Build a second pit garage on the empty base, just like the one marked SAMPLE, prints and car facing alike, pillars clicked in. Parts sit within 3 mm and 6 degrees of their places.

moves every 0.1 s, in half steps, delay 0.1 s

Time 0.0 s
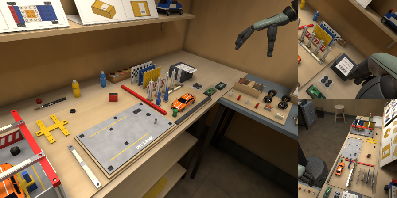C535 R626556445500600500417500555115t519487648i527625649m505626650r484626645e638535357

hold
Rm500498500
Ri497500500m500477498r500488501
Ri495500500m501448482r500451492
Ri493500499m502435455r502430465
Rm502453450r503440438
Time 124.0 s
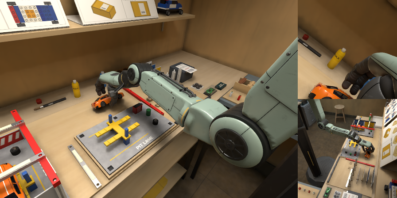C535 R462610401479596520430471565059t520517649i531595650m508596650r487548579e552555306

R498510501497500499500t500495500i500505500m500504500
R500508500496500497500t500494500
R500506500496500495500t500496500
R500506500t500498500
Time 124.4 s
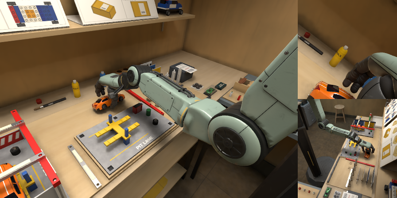C535 R462612401480596519429472565071t519511649i531601650m508600650r487548579e551555307

R500506500498500496500
R500506500498500496500t500501500
R500504500496500497500t500502500
R500506500496500495500
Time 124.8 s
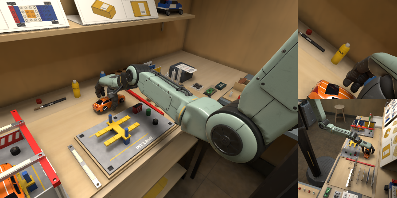C535 R462613401483597517429476566074t519508649i531601650m508601650r487548579e550555308

R500504500t500503500
R500502500496500497500t500503500
R500502500496500497500t500503500
R500504500498500496500t500501500
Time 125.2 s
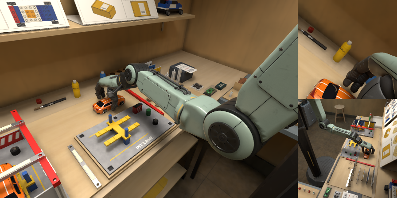C535 R462615401485598515428479566072t519510649i531601650m508601650r487548579e549554309

R502504499498500496500
R501502497496500495500
R503502496
R503502496496500497500
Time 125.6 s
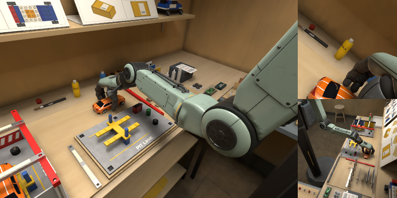C535 R463615401488599512428483567071t520511649i531601650m508601650r487548579e548554310

R503502496496500497500
R504502498496500497500
R504502498497498495500
R501502497497498495500
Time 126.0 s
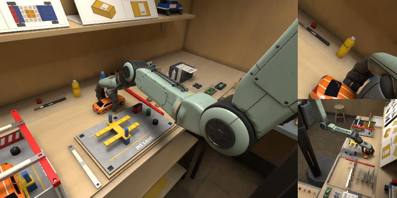C535 R463616400490599510427486567071t520511649i531601650m508601650r487548579e548554310

R501502497496500497500
R502500499
hold
hold
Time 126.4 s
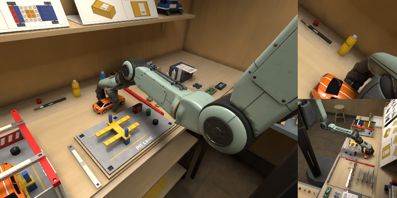C535 R464616399492599507427489567071t519511649i531601650m508601650r487548579e547554311

R502500499499500498500
R501500497498500496500
hold
R500500500
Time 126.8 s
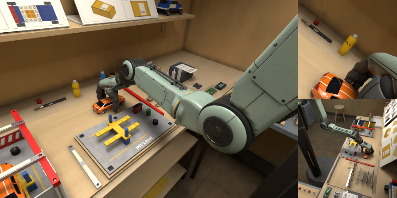C535 R464616399493600507427491567071t519511649i531601650m508601650r487548579e547554311

hold
hold
R496500495500502496500
R490498494503502492500
R488498493506502488500
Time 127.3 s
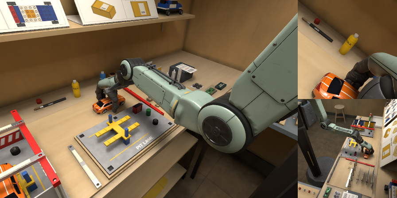C535 R464616398496600507427492568071t519511649i531601650m508601650r487548579e546554311

R489500490506502488500
R489498490504502489500
R487498491504502489500
R488498493506500488500
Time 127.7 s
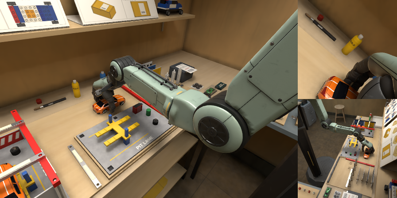C535 R462616397503599510427495569071t519511649i531601650m508601650r487548579e544553311

R487498491506500488500t500502500m500498500
R489500492504502489500t500505500i500496500m500495500
R489502492503502492500m500495500
R493502495502500495500t500505500m500495500
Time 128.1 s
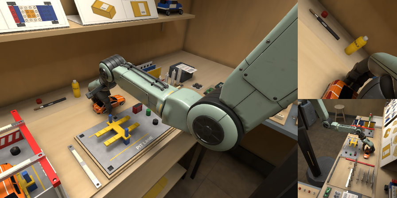C535 R459616395513598514428499569065t519514649i531599650m508598650r487548579e541552312

R499500498t500504500i500495500m500494500
Rt500504500m500494500
Rt500504500i500495500m500499500
Rt500499500i500494499
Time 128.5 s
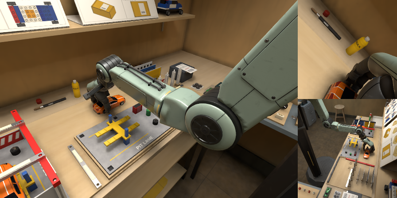C535 R459616395514598515428500569057t520518649i531595650m508593651r487548579e540552312

Ri500494499
Rt501513498i499493499m500491498r500501499
R500498500t502530494i498488498m499485496r500500497
R500492500t504542489i498483497m499480494r500500496
